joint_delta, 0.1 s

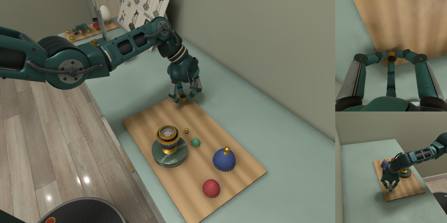R joints -19 43 47 -35 -69 -117, 628 128 49, 0 0 -100, -79 61 0, 25, tips 0 -20 152, 19 11 153, -17 10 152. Torso joints 707. Camera 384 -350 557, 24 63 -74, 91 -41 -6

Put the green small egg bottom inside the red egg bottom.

R520434686523406422485t500504499i495497498m506497497
